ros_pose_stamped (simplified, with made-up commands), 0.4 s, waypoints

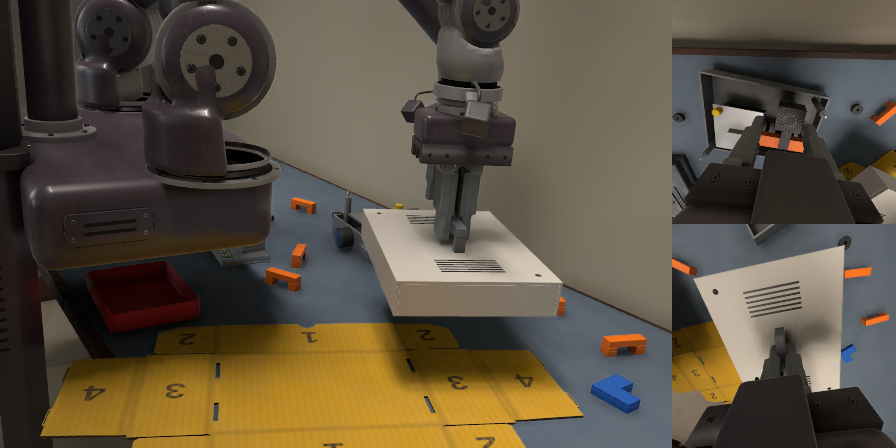R 303 -265 141, 1 1 -100, 92 -39 0, 11. L 472 -52 99, -1 1 -100, -8 -100 -1, 57. Base. Camera -152 -794 360, 48 82 -31, 87 -49 6
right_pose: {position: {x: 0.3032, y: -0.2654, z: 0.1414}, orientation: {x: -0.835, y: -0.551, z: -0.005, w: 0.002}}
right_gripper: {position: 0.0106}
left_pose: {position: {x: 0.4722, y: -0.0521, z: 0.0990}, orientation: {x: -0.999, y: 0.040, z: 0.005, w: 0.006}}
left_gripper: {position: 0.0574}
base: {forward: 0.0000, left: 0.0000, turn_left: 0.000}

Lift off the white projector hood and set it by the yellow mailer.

right_pose: {position: {x: 0.2336, y: -0.3966, z: 0.1087}, orientation: {x: -0.877, y: -0.480, z: 0.001, w: -0.001}}
right_gripper: {position: 0.0003}
left_pose: {position: {x: 0.4747, y: -0.0619, z: 0.0873}, orientation: {x: -0.999, y: 0.040, z: 0.002, w: 0.001}}
base: {forward: -0.0002, left: 0.0001, turn_left: 0.000}
